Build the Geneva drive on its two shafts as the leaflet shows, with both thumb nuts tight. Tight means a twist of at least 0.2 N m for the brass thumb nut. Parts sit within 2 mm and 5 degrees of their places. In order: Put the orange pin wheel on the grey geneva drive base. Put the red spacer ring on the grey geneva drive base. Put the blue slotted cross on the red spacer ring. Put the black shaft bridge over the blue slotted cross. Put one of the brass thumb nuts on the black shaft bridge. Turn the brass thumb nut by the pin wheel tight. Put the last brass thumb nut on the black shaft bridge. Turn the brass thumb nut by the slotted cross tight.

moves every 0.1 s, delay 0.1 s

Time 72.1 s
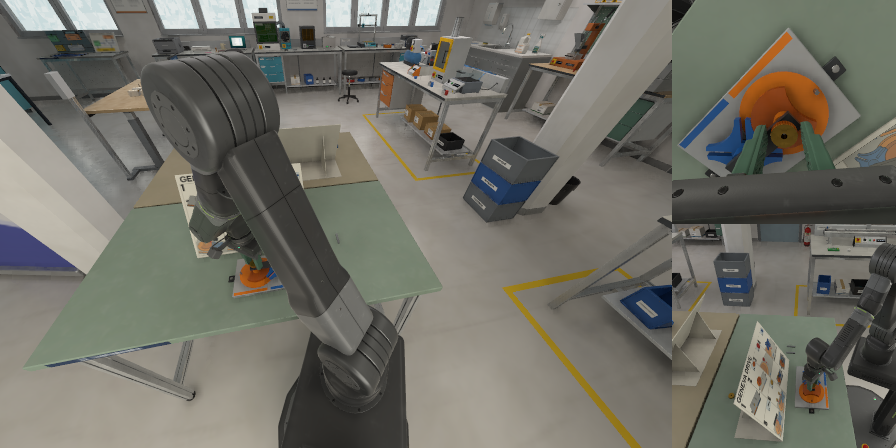C544 R433654359500600500407500536035e467522315

R501500499500445500500
R500500500500445500500
R501499500500445500500
R501499500500445500500
R501500499500445500500
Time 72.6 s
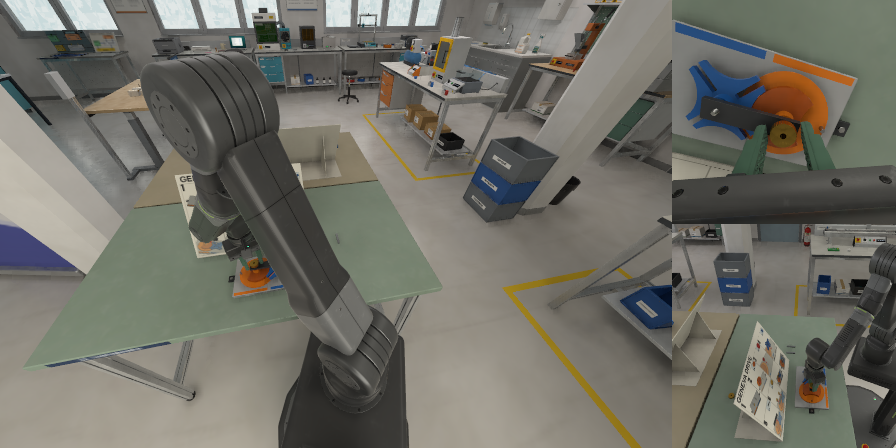C544 R433654359500600500422500438035e468522315

R501500499500444500500
R501499500500444500500
R501499500500445500500
R501500500500445500500
R501500499500445500500
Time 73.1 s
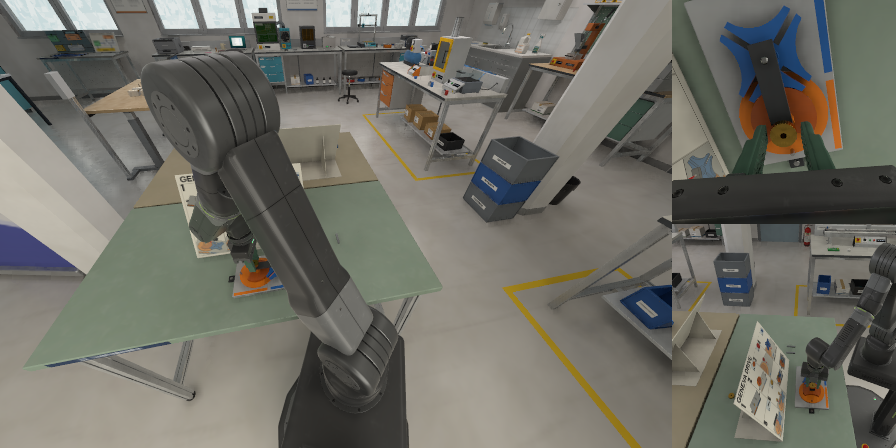C544 R433654359500600500514500401035e468522315

R500499500500445500500
R500499500500444500500
R501500500500444500500
R501500499500445500500
R501499499500445501500
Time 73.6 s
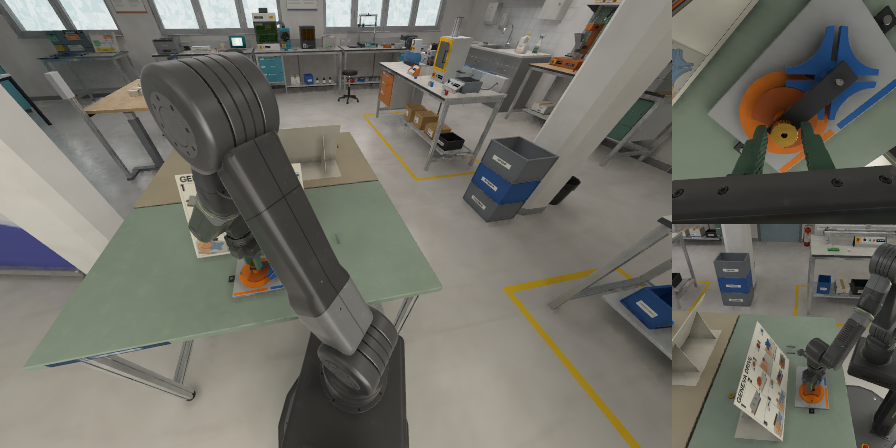C544 R433654359500600500593500463035e467522315

R501499500500449501500
R501499500500468500500
R501500500500488500500
hold
R501500500500500500464
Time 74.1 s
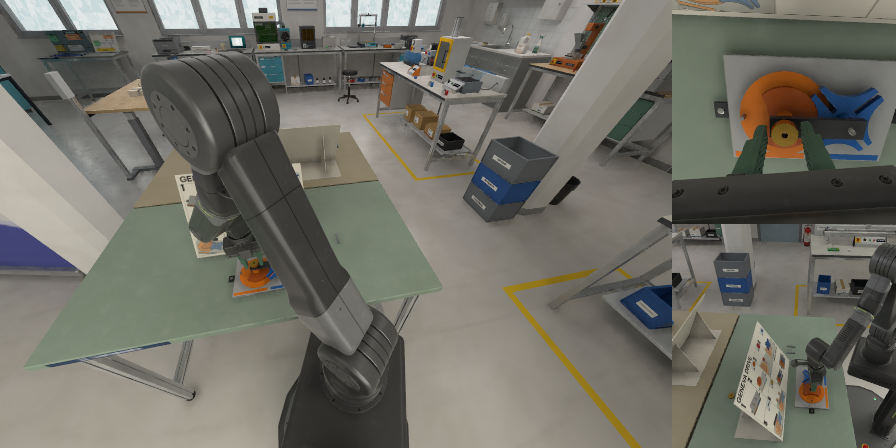C544 R433654359500600500595500532035e467522315

R501499499
hold
hold
hold
hold
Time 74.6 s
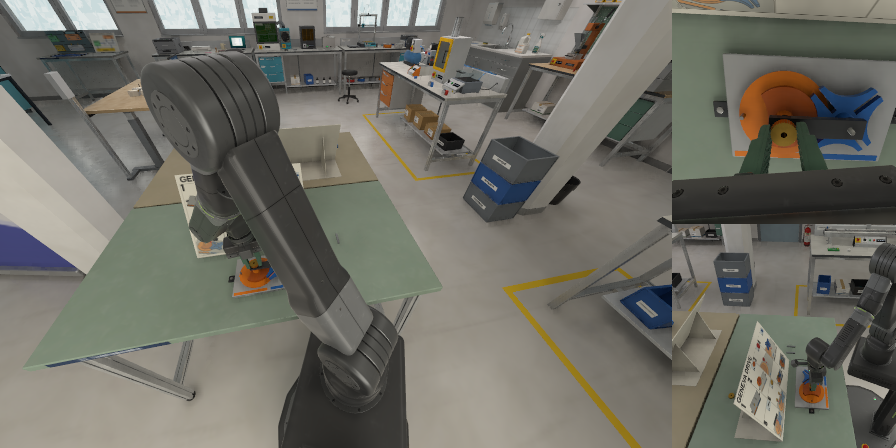C544 R433654359500600500595500532026e467522315

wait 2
R500500500500524500500
R500500500500547500500
R500500500500555500500
R500500500500555500500
R500500500500555500500
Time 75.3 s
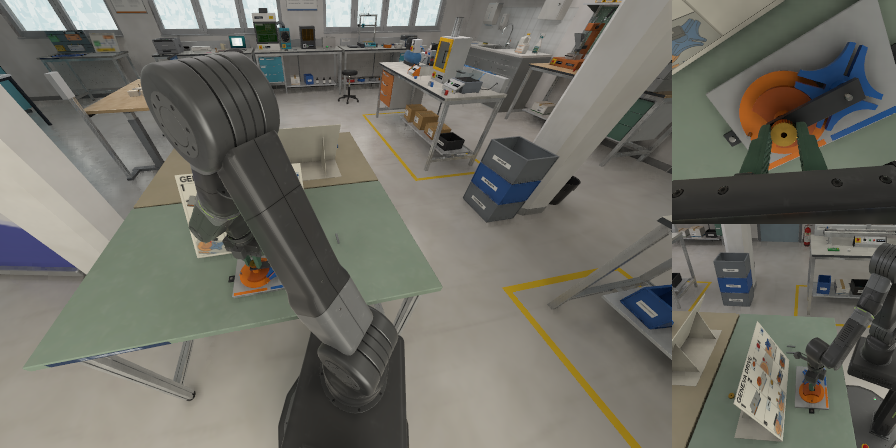C544 R432654359500600500594500467026e467522315

R501500500500555500500
R501500500500555500500
R501500500500556500500
R501500500500556500500
R501500500500555500500
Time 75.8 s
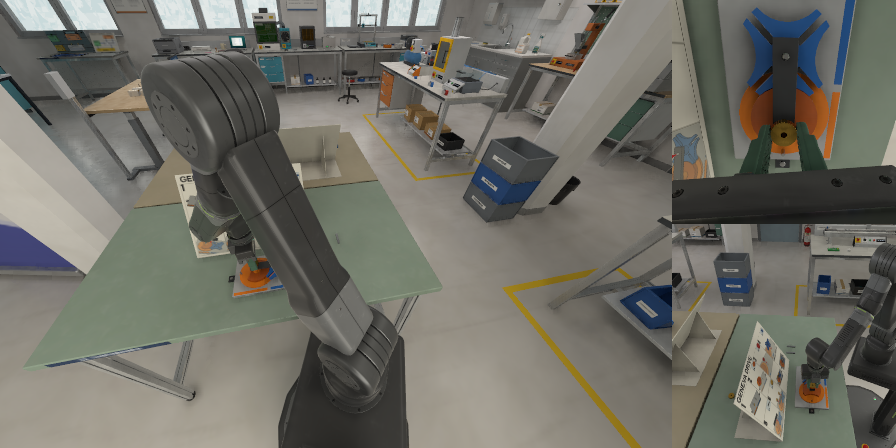C544 R432654359500600500520500402026e467522315

R501500499500555500500
R501500499500556500500
R501500499500556500500
R501500499500555500500
R501500499500555500500
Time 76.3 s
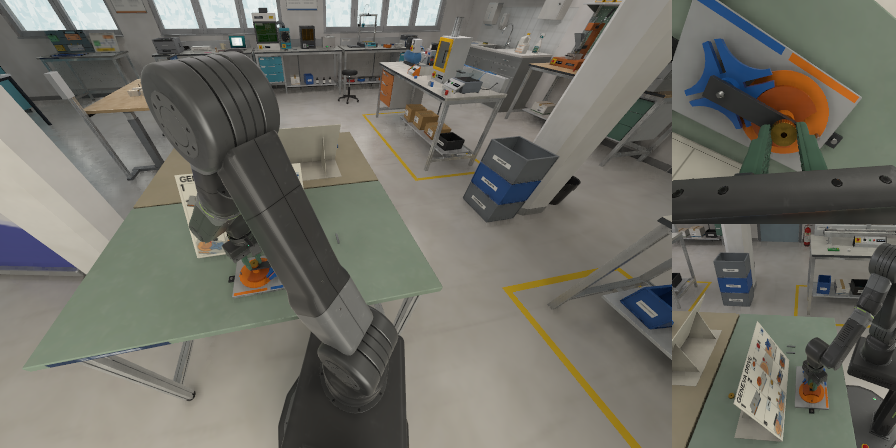C544 R432654359500600500425500434026e467522315

R501500499500555500500
R501500499500555500500
R501500499500556500500
R501500498500556500500
R500500498500555500500
